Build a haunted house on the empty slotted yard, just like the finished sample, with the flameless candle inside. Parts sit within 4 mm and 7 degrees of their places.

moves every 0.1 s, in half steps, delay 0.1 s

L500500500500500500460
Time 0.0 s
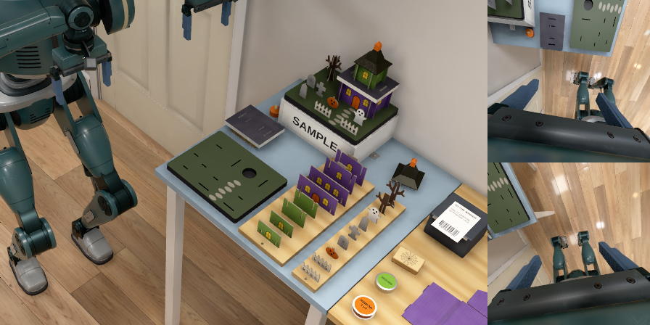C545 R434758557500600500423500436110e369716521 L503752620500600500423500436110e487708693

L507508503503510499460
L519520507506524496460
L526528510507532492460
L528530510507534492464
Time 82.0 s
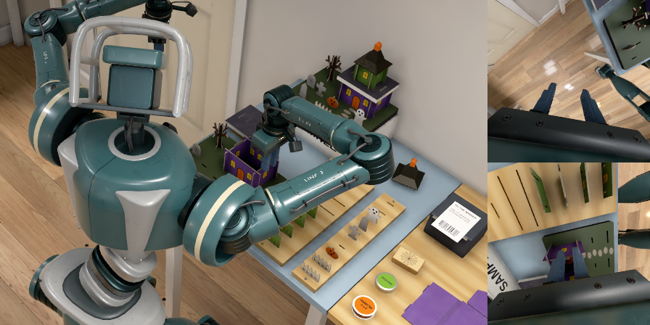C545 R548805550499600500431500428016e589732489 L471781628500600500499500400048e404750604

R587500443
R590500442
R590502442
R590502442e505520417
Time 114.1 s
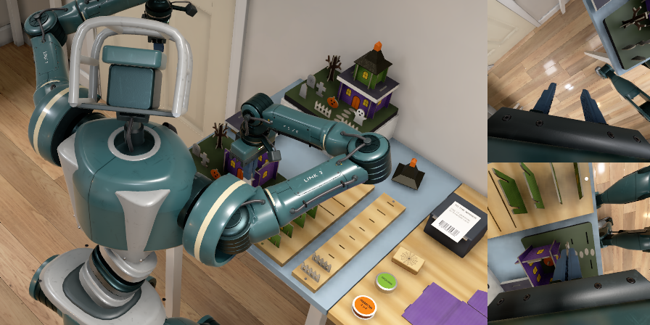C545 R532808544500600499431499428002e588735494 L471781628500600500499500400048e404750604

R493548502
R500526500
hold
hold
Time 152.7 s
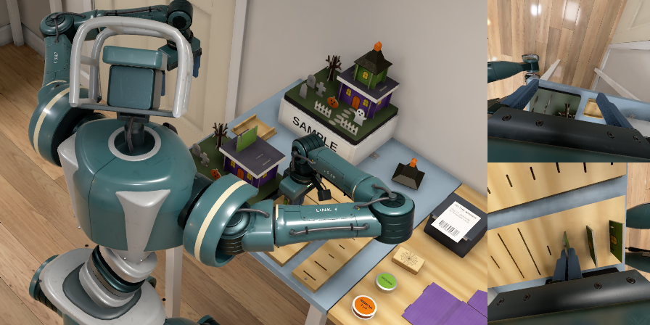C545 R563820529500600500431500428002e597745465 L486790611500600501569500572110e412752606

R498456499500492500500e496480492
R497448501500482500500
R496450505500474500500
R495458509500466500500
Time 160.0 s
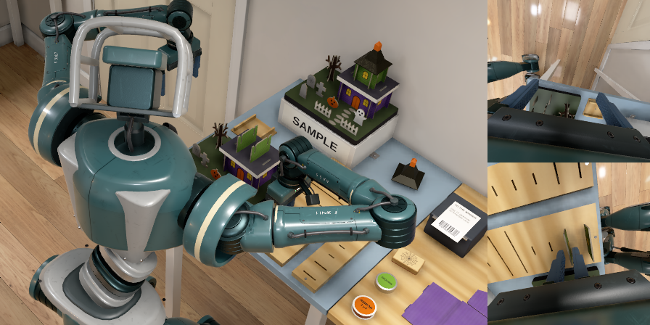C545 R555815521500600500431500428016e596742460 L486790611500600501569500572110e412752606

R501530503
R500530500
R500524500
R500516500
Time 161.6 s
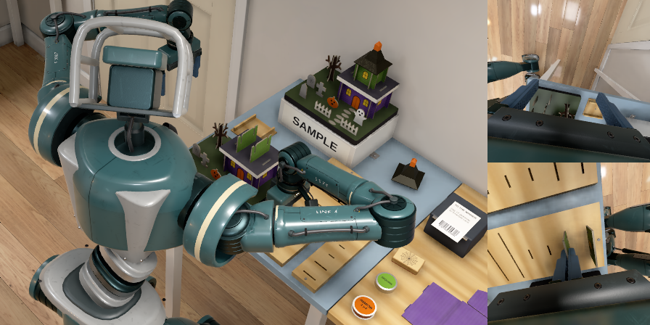C545 R555818521500600500431500428002e597744461 L486790611500600501569500572110e412752606

R500408500e492462480
R499400504499500502500e490458488
R492404521e489456511
R486416544e489454541
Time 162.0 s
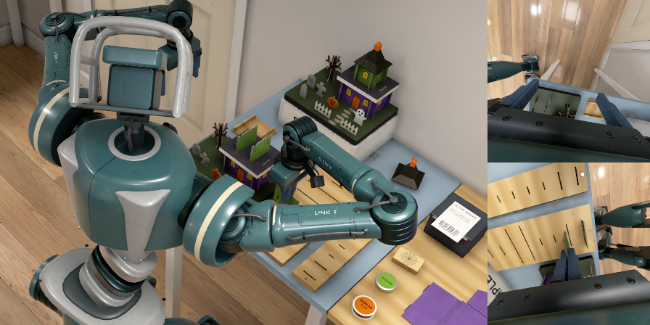C545 R555798522499600500431500428002e595737458 L486790611500600501569500572110e412752606

R480438570e484454571
R475460589
R473474596
R470480598
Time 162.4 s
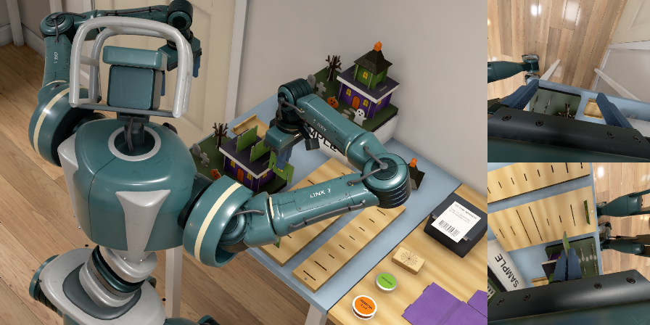C545 R551786538500600499431499428002e591727472 L486790611500600501569500572110e412752606

R469482600
R472484598
R474488593e457488580
R477494583
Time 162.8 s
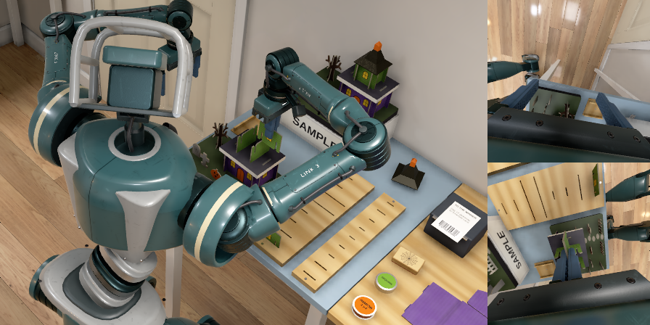C545 R544782559499600499431499428002e584724492 L486790611500600501569500572110e412752606

R483504562
R491514541
R497512520
hold
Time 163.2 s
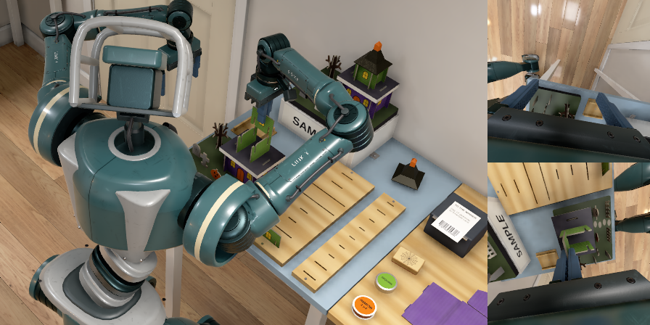C545 R540783571499600499431499428002e577724505 L486790611500600501569500572110e412752606

hold
hold
R502502501
R504504501
R504510501
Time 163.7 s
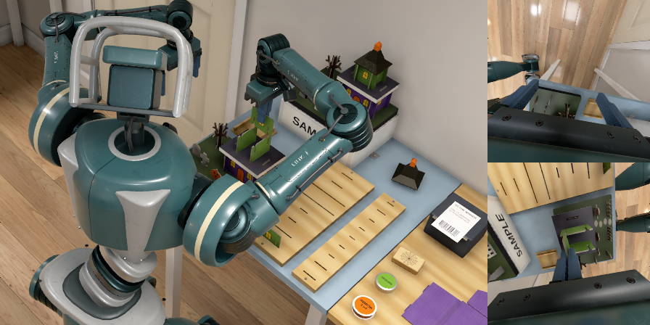C545 R540783571499600500431499428002e577724505 L486790611500600501569500572110e412752606

R502516501
R500524500
R500534500
R500546500
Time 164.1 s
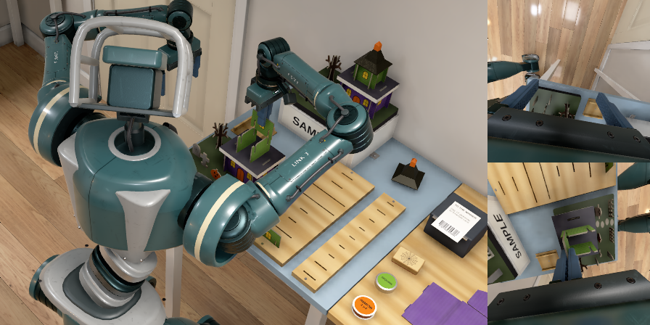C545 R541786571499600500431499428002e577725506 L486790611500600501569500572110e412752606

R500554500
R500546500
R500532500501500498500
R500518500
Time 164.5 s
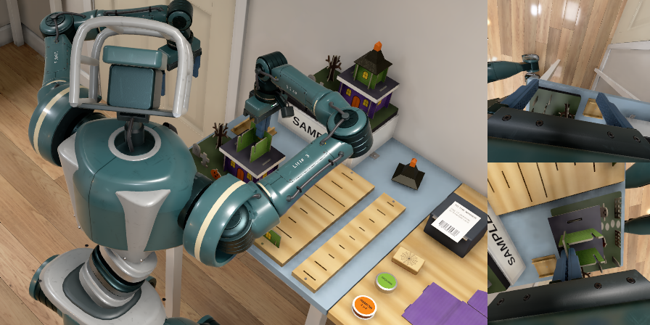C545 R541797571499600500431499428002e578730507 L486790611500600501569500572110e412752606

hold
hold
hold
R500502500500500500514
hold
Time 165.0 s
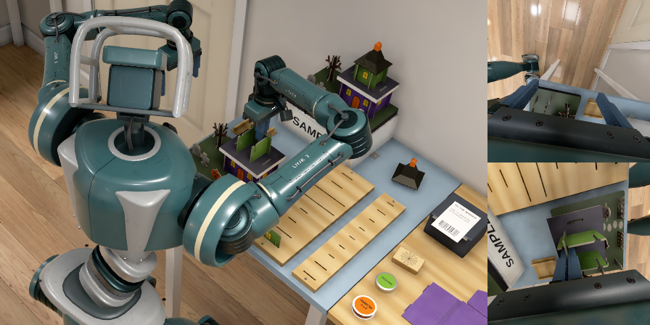C545 R541799571500600500431500428002e578731507 L486790611500600501569500572110e412752606

hold
R500500500
R500496500
R500476500
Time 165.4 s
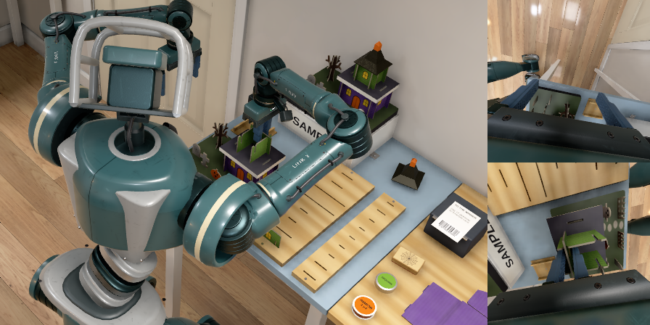C545 R541799571500600500431500428016e578731507 L486790611500600501569500572110e412752606

R501450498
R503432482
R504432461e508462462
R505472434e523476444
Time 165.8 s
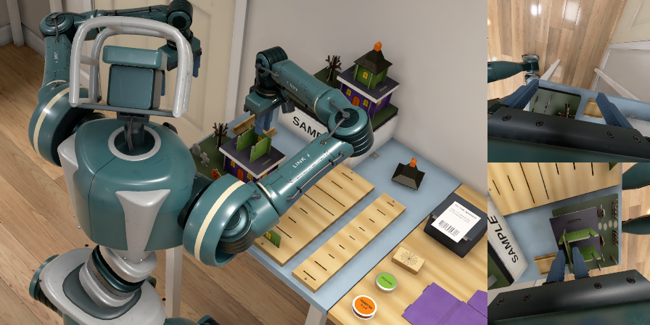C545 R541790570500600500431500428016e578727505 L486790611500600500569500572110e412752606

R509518412e538500433
R512544404e542514428
R510550404e541518425
R508552403e535522428
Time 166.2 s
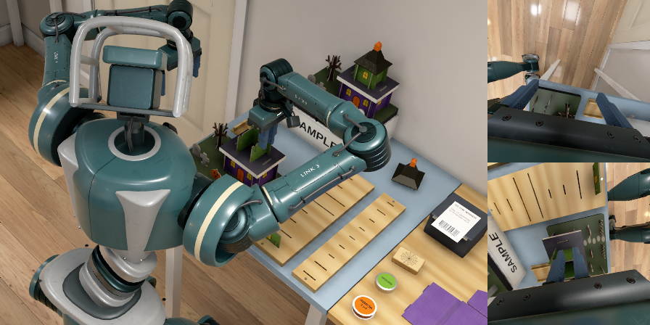C545 R543790553500600500431501428016e585725491 L486790611500600500569500572110e412752606

R510552404e532526426
R510552405e528532425
R510552405e523534421
R509552412e518532423
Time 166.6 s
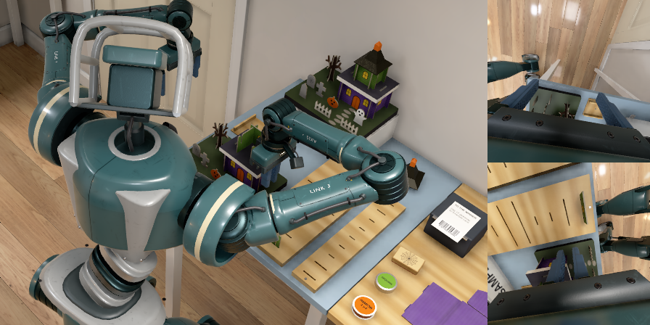C545 R545801531500600500431501428016e592731475 L486790611500600500569500572110e412752606

R509550420
R505546442499500502500
R503538465
R502522484
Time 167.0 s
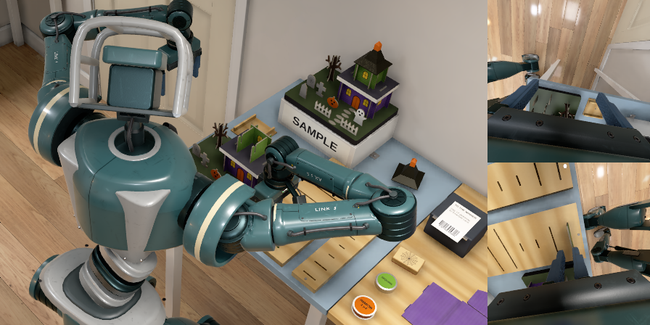C545 R547812515500600501431500428016e595739460 L486790611500600501569500572110e412752606

R501506496
hold
hold
R502512501
R502524501
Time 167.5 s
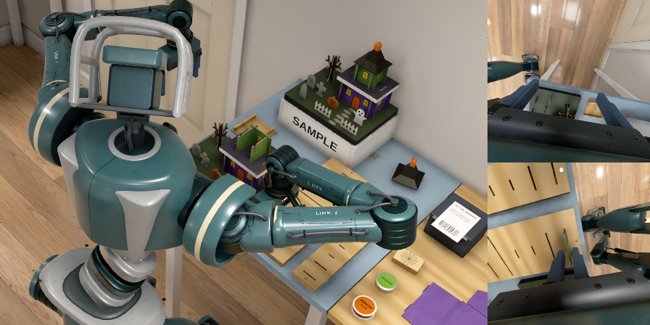C545 R547815513499600500431500428016e596741458 L486790611500600501569500572110e412752606

R502530501
R502530501
R500524500
R500516500
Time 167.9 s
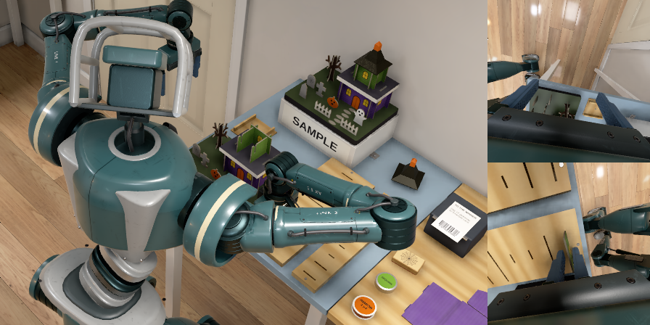C545 R548821513499600500431500428016e596743459 L486790611500600501569500572110e412752606

R500508500
hold
hold
R500500500500500500484
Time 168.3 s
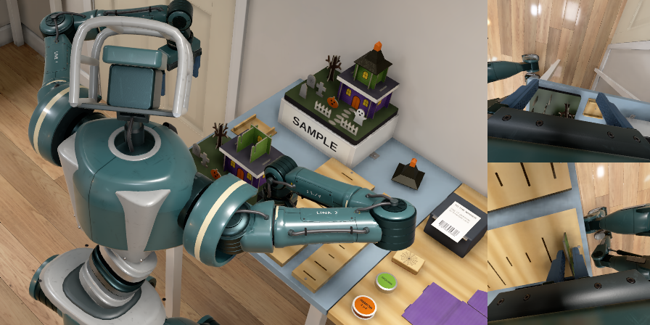C545 R548823513499600500431500428016e597744460 L486790611500600501569500572110e412752606

hold
hold
hold
R500498500
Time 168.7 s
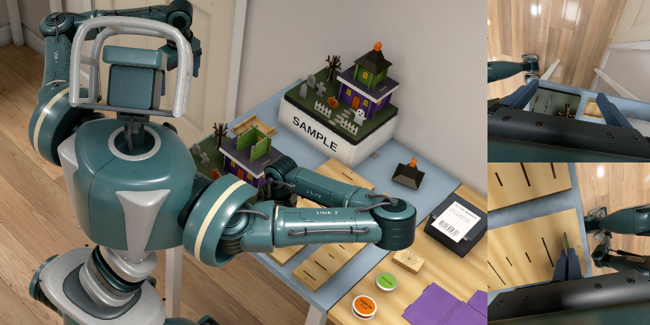C545 R548823513499600500431500428002e597744460 L486790611500600501569500572110e412752606

R500484500
R500466500
R499444504e493468491
R497424509
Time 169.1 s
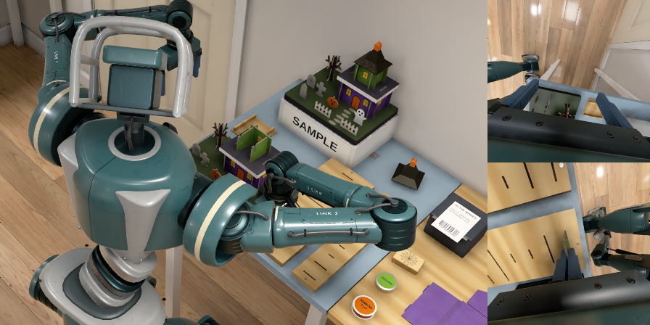C545 R548818513499600500431500428002e596743459 L486790611500600501569500572110e412752606

R491416531
R485420552
R477432573
R472446586e478452588
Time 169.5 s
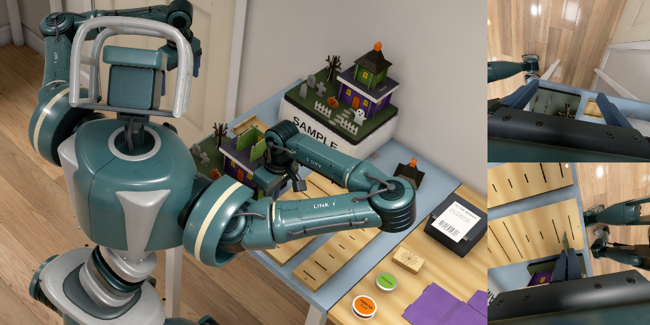C545 R545800521500600500431500428002e594733463 L486790611500600501569500572110e412752606

R472454592e471456589
R472454592
R473456590
R473456590
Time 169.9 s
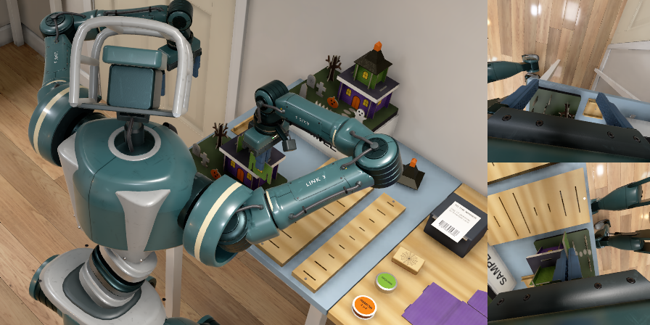C545 R539790541500600500431499428002e588724482 L486790611500600501569500572110e412752606

R473460588
R477468579
R481486561
R489502541
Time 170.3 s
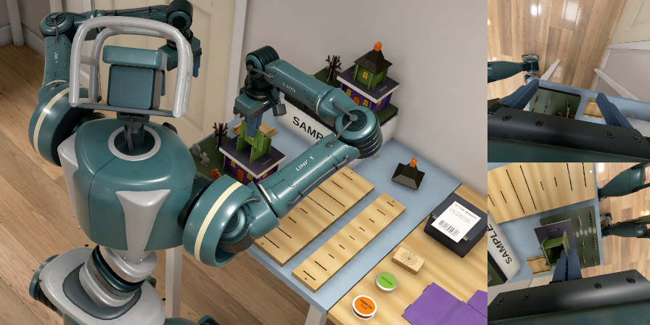C545 R533782559499600500431499428002e580721498 L486790611500600501569500572110e412752606

R495506519
hold
hold
hold
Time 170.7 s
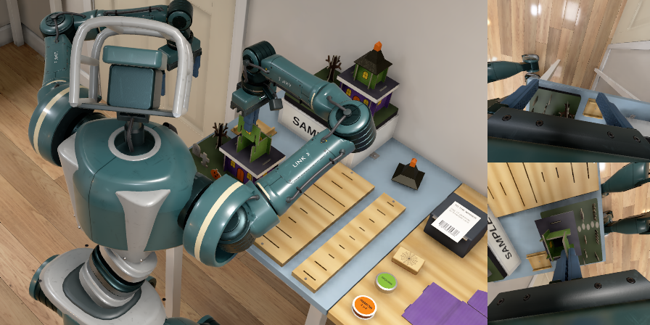C545 R532783562499600500431500428002e577721502 L486790611500600501569500572110e412752606

R503502503
R503504503
R502510501
R500514500
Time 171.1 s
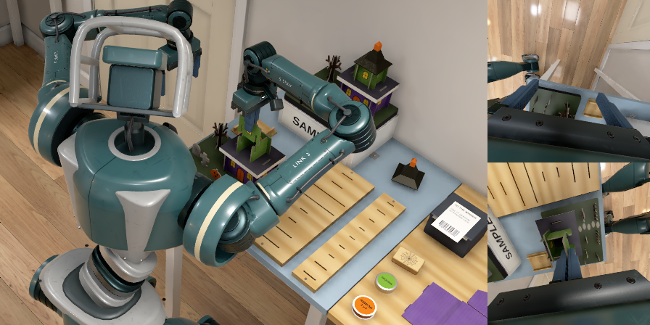C545 R532784563499600500431500428002e577722502 L486790611500600501569500572110e412752606

R500524500
R500534500e502508505
R502546501e504516508
R500552500e503520510
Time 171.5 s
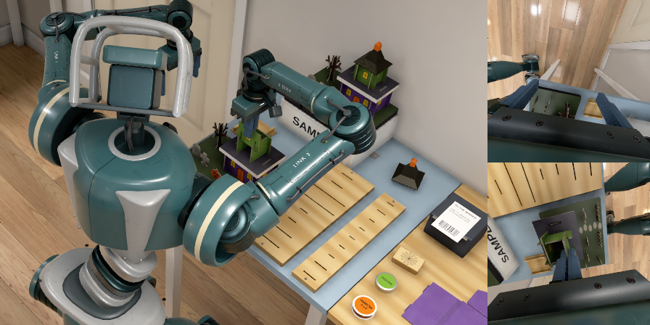C545 R532790563500600500431500428002e578723503 L486790611500600501569500572110e412752606

R500548500e504518508
R500534500
R500516500
hold
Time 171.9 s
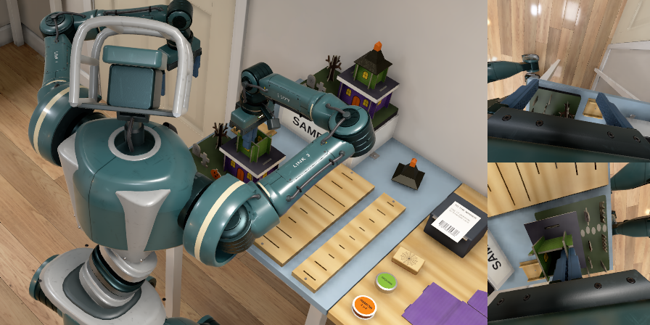C545 R532799563499600500431500428002e578727505 L486790611500600501569500572110e412752606

hold
R500502500499500502514
hold
hold
hold
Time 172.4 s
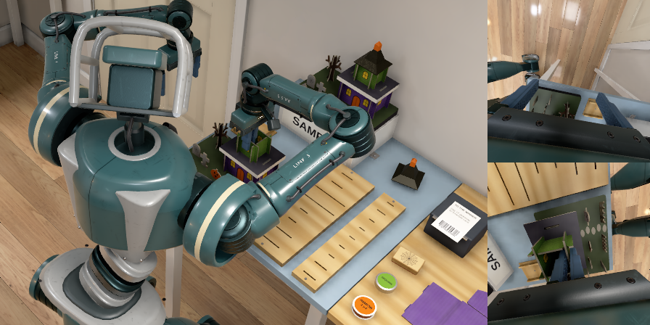C545 R532799563499600500431499428012e579728505 L486790611500600501569500572110e412752606

R500486500500500500522
R500462500
R510438502503506499500
R526422503506518500500
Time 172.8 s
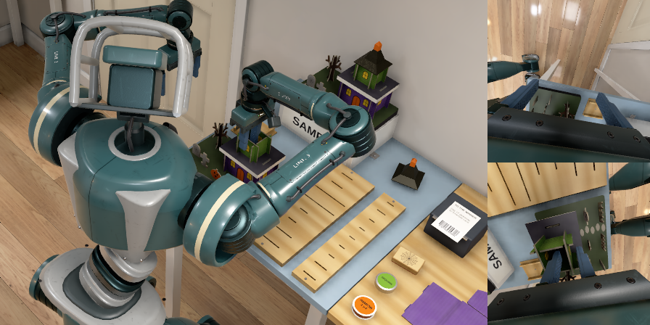C545 R532795563499600500431499428034e578726504 L486790611500600501569500572110e412752606

R553436507508526501500
R584472510510530502500
R604504513512532502500
R610520513512534502500e530518454
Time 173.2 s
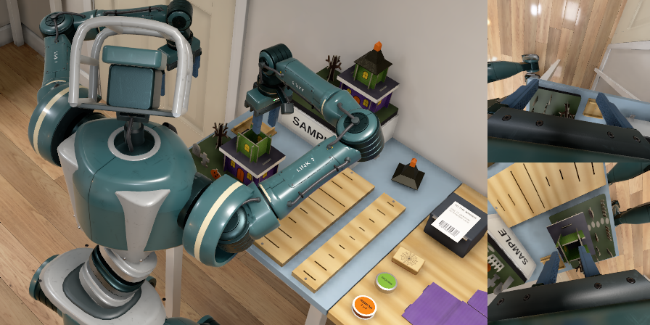C545 R544783565499600506419503441038e582723496 L486790611500600501569500572110e412752606

R610526513512534502500
R608526513513532500500
R608526513513532500500
R608526513512532502500
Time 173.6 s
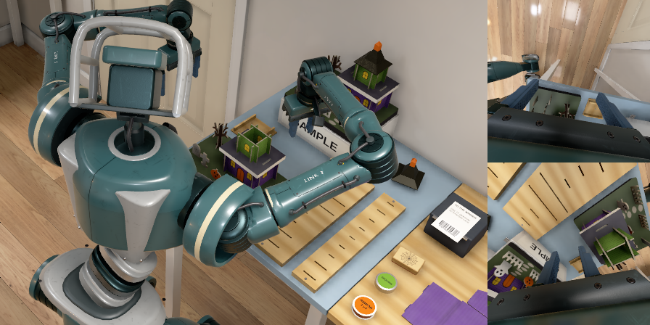C545 R568788568500599516407505463038e588728487 L486790611500600501569500572110e412752606

R608524513510532502500
R608524513511532500500
R608524513513532500500
R609526511513534500500e507520498
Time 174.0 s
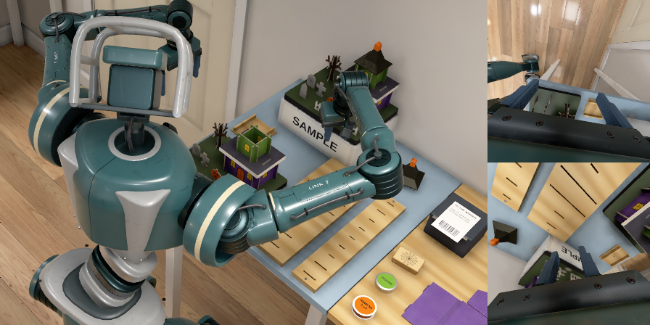C545 R592793571503597523401506487038e592734483 L486790611500600501569500572110e412752606

R609526511513532500500
R608524513513532500500
R608524515513532500500
R610524515513532500500
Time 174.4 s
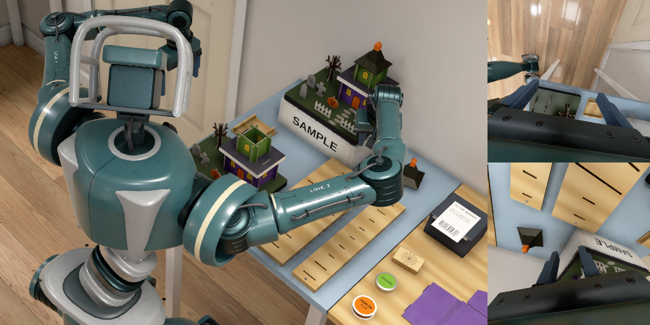C545 R616799573508595531401505513038e593740483 L486790611500600501569500572110e412752606

R606524514513532500500
R602526512513532500500
R581528511510526502500
R554530509506516500500
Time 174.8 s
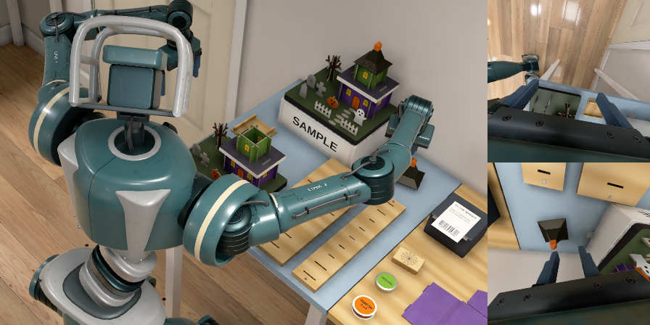C545 R639805576516592536407501537038e591748492 L486790611500600501569500572110e412752606

R530524507504510500500
R511510504503504499500
hold
hold
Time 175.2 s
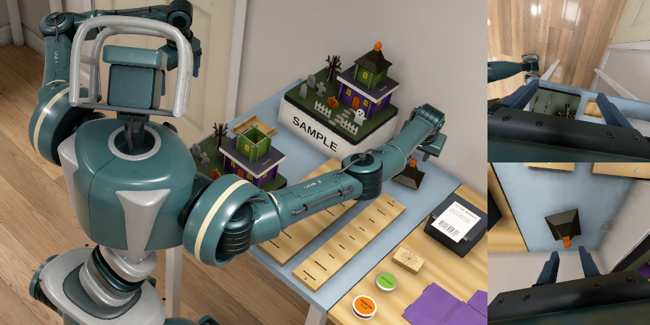C545 R647810577518591538411499545038e588753499 L486790611500600501569500572110e412752606

R499500502
R499510502
R499528502
R501536503
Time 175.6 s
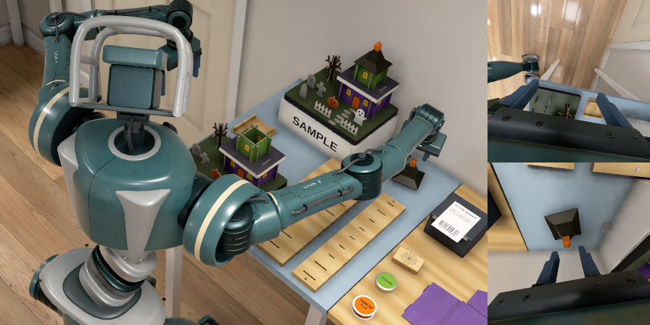C545 R647810577519591538411500545038e588754499 L486790611500600501569500572110e412752606

R501534503
R499522502
hold
hold
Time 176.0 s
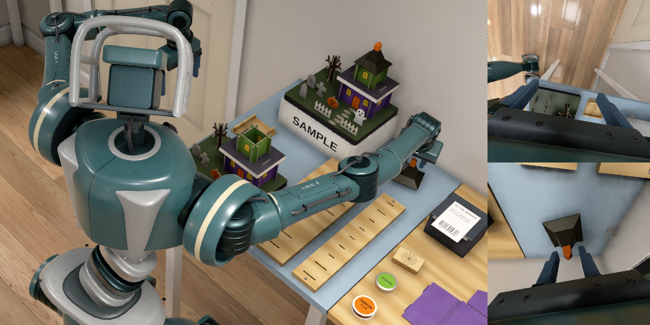C545 R647817578518591538410499545038e587758501 L486790611500600501569500572110e412752606

hold
R501500498498500499462
hold
hold
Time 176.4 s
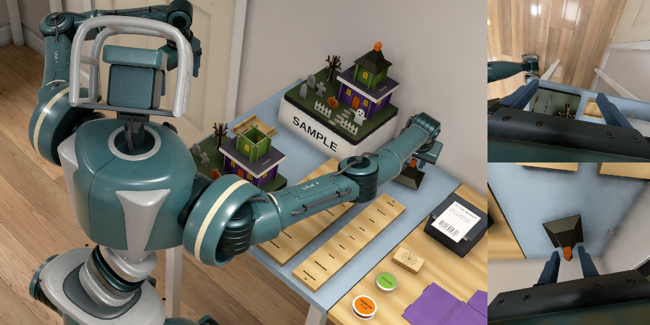C545 R647817577519591537411500545031e587758501 L486790611500600501569500572110e412752606

hold
hold
hold
R499492502
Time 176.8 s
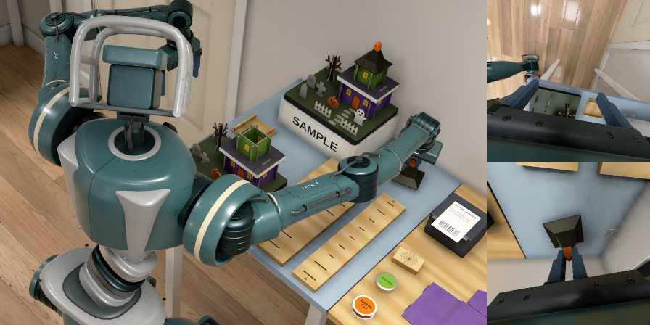C545 R647817577519591537411500545013e587758501 L486790611500600501569500572110e412752606

R499476502
R498454499
R497432497500502500500
R485422494502504501500
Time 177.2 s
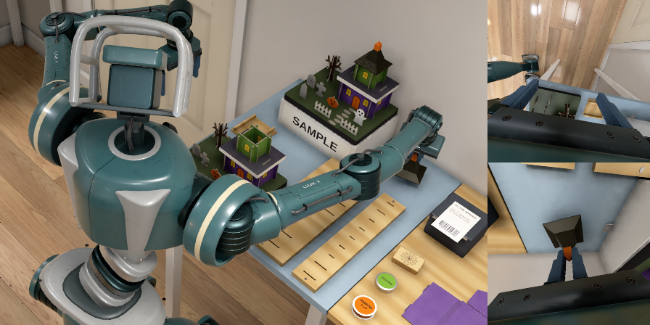C545 R647810577519591537411500545013e588755500 L486790611500600501569500572110e412752606

R463430486500506500500
R444440477500506500500
R426454470499506502500e515442425
R410468466499506502500
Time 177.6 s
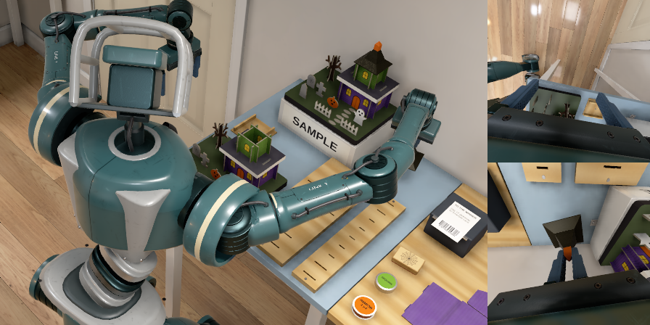C545 R638795574521590537413501549013e592743488 L486790611500600500569500572110e412752606

R401476467499508502500
R400478469499508502500
R398480475499506502500
R396478481499506502500
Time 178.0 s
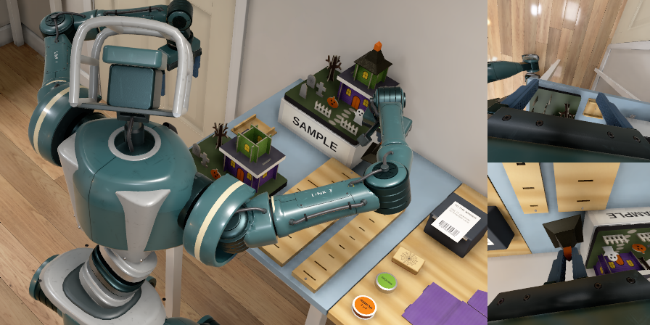C545 R617790567523591536416500554013e593734474 L486790611500600500569500572110e412752606

R398476488499508502500
R398476494499508502500
R395478501497508501500e483462517
R395478506497508501500
